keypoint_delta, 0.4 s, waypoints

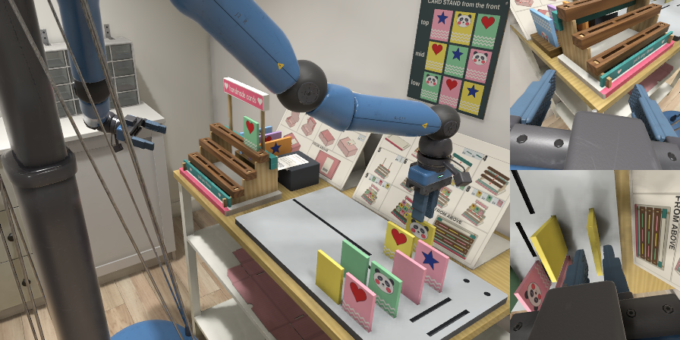R 384 539 858, 0 100 0, 85 0 52, 22. L -338 546 1364, 95 25 -17, -23 19 -96, 94. Base. Camera 666, 0 44 90, 100 1 0

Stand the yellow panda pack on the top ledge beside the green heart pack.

R500514500 B500500500
